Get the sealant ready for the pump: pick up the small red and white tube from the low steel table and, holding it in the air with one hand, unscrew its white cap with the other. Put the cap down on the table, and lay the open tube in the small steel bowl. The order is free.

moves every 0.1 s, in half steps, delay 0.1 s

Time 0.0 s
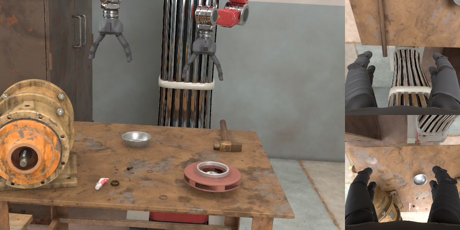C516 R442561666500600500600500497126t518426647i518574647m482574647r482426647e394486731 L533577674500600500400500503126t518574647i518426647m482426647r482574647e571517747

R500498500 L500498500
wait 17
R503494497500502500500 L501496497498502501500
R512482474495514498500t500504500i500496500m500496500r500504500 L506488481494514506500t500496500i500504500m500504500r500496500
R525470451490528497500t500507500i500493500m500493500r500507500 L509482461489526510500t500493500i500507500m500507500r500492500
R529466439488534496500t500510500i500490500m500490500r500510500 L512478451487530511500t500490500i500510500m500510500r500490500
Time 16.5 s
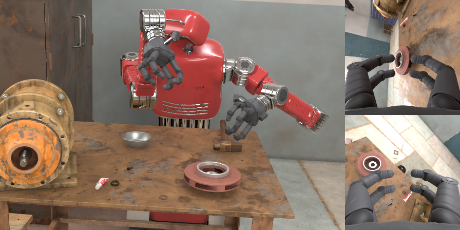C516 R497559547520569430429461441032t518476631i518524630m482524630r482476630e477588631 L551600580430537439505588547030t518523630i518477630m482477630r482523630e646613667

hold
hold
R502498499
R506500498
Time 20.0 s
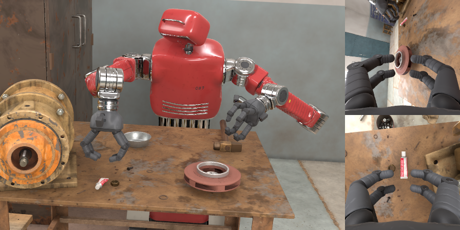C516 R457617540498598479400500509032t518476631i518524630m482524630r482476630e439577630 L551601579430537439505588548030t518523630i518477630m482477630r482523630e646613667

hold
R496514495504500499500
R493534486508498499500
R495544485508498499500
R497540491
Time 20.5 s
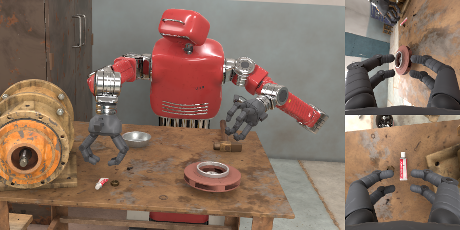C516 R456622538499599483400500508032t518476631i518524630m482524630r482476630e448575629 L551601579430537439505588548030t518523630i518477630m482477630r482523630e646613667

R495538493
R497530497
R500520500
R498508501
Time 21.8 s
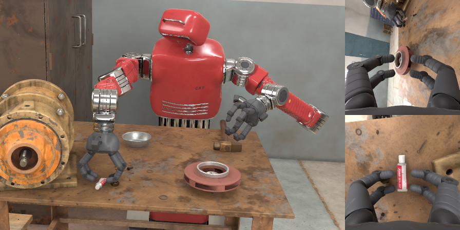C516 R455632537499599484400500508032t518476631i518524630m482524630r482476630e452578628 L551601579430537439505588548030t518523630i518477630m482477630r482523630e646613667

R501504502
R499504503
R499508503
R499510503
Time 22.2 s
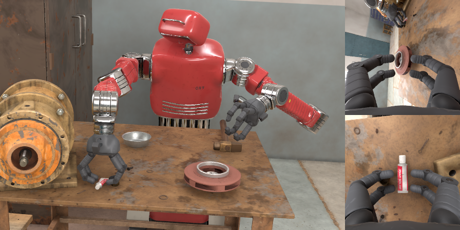C516 R455633537499599484400500508032t518476630i518524630m482524630r482476630e451579628 L551600579430537439505588548030t518523630i518477630m482477630r482523630e646613667

R499496503
hold
hold
hold
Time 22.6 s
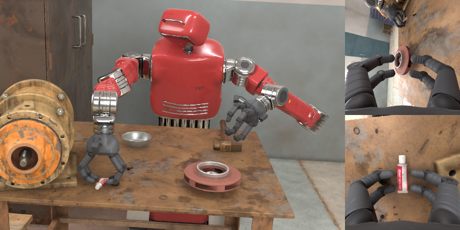C516 R455633537499599484400501508032t518476630i518524630m482524630r482476630e451579628 L551601579430537439505588548030t518523630i518477630m482477630r482523630e646613667

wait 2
Rt500503500i500497500m500498500r500502500
Rt500505500i500495500m500495500r500505500
Rt500505500
Ri500495500m500495500r500505500
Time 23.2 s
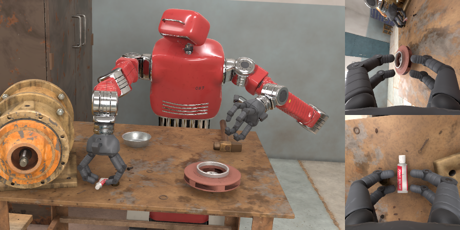C516 R455633537499599484400500508027t518478631i518522630m482522630r482478630e451579628 L551601579430537439505588548030t518523630i518477630m482477630r482523630e646613667

Rt500502500i500495500m500495500r500505500
Rt500502500i500495500m500495500r500505500
Rt500503500i500495500m500495500r500505500
Rt500503500i500495500m500501500r500499500
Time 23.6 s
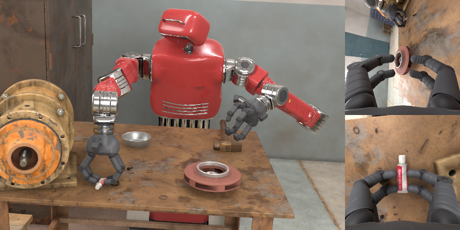C516 R455633537499599484400500508018t518482631i518516630m482517631r482483631e451579628 L551601579430537439505588548030t518523630i518477630m482477630r482523630e646613667

Rt500504500i500500499m500501500r500500499
Rt500501499i500497498m500496498r500504498
Rt500508494i500486491m500484492r500516492
Rt500514490i500476484m500475484r500524485
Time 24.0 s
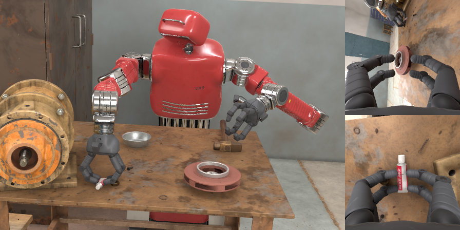C516 R455633537499599484400500508015t518484631i518515631m482517631r482483630e451579628 L551601579430537439505588548030t518523630i518477630m482477630r482523630e646613667

R500500500t500518487i500472480m500472481r500529480
Ri500473481m500473481
R501500502i500474483r500529479
Rt500510494i500487494r500528480
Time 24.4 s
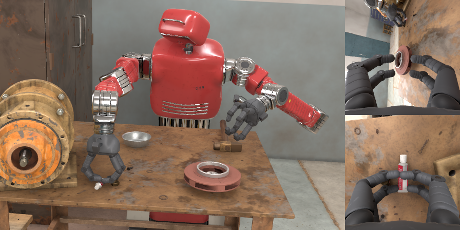C516 R455633537499599484400500508000t519490627i518502623m482516630r482483631e453578628 L551601579430537439505588548030t518523630i518477630m482477630r482523630e646613667

hold
R501496502i500487492m500472480r500529479
Rt500511493
Ri500487490
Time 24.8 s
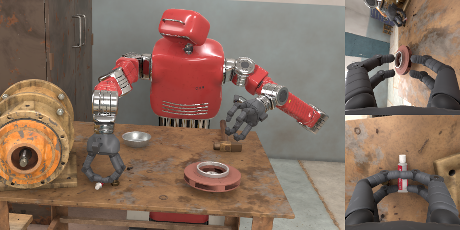C516 R455633537499599484400500508000t519490627i518502624m482516630r482483631e452579628 L551601579430537439505588548030t518523630i518477630m482477630r482523630e646613667

hold
hold
R500496506
R500496513
R498496520
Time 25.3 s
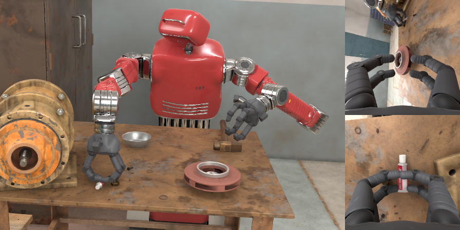C516 R455633537499599484400500508000t519490627i518502624m482516630r482483631e450580628 L551601579430537439505588548030t518523630i518477630m482477630r482523630e646613667

R503494527
R502496535
R503498537t500509494i500489493m500474483r500526482
R502498531t500506496i500492495m500478486r500523485
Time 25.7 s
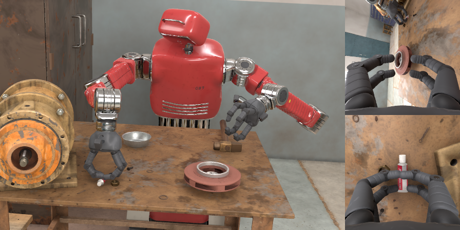C516 R456633543498599484400500508000t519490627i518502624m482516630r482483631e437587631 L551601579430537439505588548030t518523630i518477630m482477630r482523630e646613667

R502498525t500504497i500495498m500481489r500520488
R501498515t499502499i500499500m500485492r500516491
Rt499506498i500495499m500493499r500507499
Rm500492499
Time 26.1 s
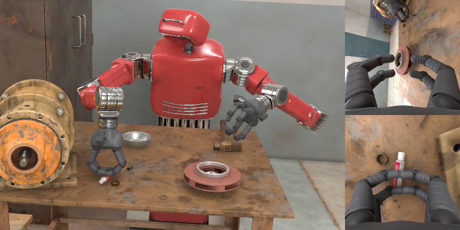C516 R456633548499599484400500508000t519490628i518502625m482506625r482494625e430590633 L551601579430537439505588548030t518523630i518477630m482477630r482523630e646613667

Rt500500503i500503506m500503505r500497505
Rt500503502i500501505m500499503r500501504
Rt500504502i500501504m500498502
Rt500504501
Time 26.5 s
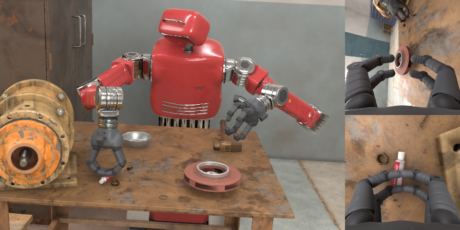C516 R456632548499599484400500508000t518491630i518504630m482507631r482493631e430590633 L551600579430537439505588548030t518523630i518477630m482477630r482523630e646613667

R500498500500500500500t500503499i500496498m500495497r500505497
Rt500510493i500484490m500484489r500516489
Rt500516488i500476481m500476480r500525480
Rt500517485i500475478m500474477r500526477
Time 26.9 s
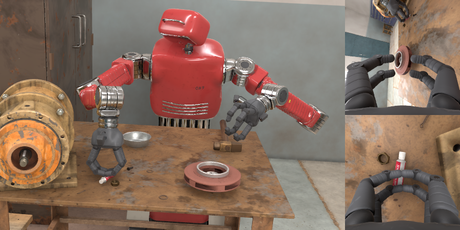C516 R456632548499599483400500508000t518493630i518504630m482506630r482495630e430590633 L551601579430537439505588548030t518523630i518477630m482477630r482523630e646613667

Rt501516486
Rt501514488i500477480m500475479r500525479
Rt501510491i500482485m500480484r500520484
R501494502t500507493i500486488m500483487r500517487
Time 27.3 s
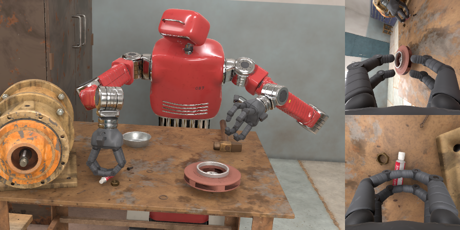C516 R456633548499599484400500508000t519494629i518503629m482506630r482495630e430590633 L551601579430537439505588548030t518523630i518477630m482477630r482523630e646613667

R501492502t500498497i500499495m500495493r500505493
R501490502500502500500t499485501i500517501m500512499r500487499
R501490502502502499500t500478504i500526503m500521501r500479501
R502490499504504499500t499482505r500479503
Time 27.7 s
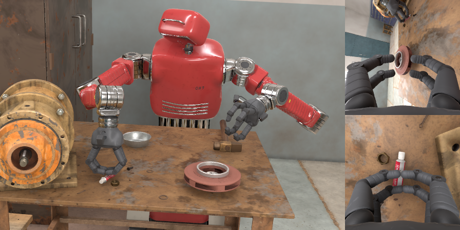C516 R456632548499599484400500509008t519485628i518510628m482510628r482491628e430590633 L551601579430537439505588548030t518523630i518477630m482477630r482523630e646613667

R502490499506506498500t500491502i500513502r500487502
R503492501508508499500t500499500i500504500m500504500r500495500
R504494501510510499500t500501499i500499500r500499500
R506496500510512499500t500502499
